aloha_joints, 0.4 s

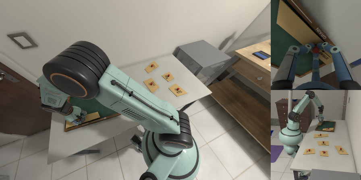R joints -35 36 95 -7 41 -41, 417 310 45, 0 1 -100, 15 99 1, 9, tips 0 -13 145, 10 6 146, -11 6 146. Torso joints 245. Base. Camera 25 162 680, 40 -38 -83, -69 -72 0
[-0.606, 0.633, 1.657, -0.124, 0.713, -0.724, 0.06, 0.000, -0.013, 0.145, 0.010, 0.006, 0.146, -0.011, 0.006, 0.146, 0.245, 0.000, 0.000, 0.000]

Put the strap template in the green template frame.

[-0.594, 0.651, 1.664, -0.106, 0.685, -0.736, 0.15, 0.000, 0.011, 0.131, -0.020, -0.010, 0.122, 0.020, -0.012, 0.119, 0.245, 0.000, 0.000, 0.000]
